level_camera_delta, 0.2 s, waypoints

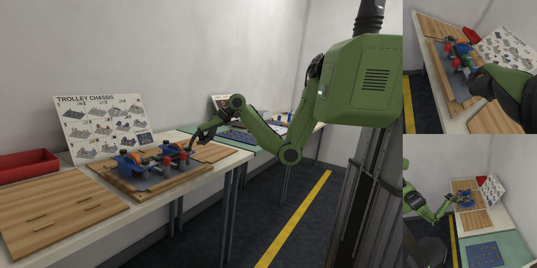R 34 287 854, -3 100 -1, -100 -3 2, 0, tips 33 78 94, 18 111 121, 5 40 64, -10 37 59. Base. Camera 383, 2 26 97, 100 -6 0

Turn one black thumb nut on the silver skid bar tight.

R482508502500499496500t500501500i506489504m500500500r500500500 B500500500
